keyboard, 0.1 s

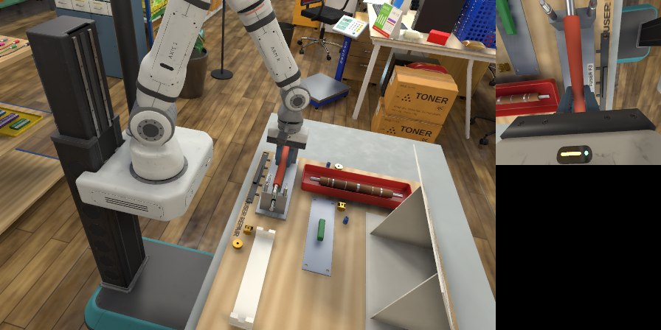R 153 621 792, 1 100 0, -97 1 24, 21. Base. Camera 733, 5 63 78, 100 -7 0

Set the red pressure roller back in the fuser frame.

> a1 f1 x21
